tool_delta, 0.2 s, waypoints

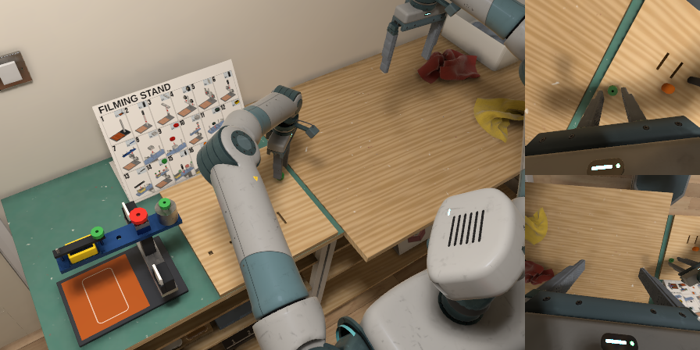R 401 775 1063, 0 100 0, -90 0 -44, 128. L 74 1061 919, 0 100 0, -36 0 -93, 42. Camera 1123, 1 76 64, 100 -2 0

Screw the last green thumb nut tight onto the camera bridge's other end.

R500500500500500500500 L500500506
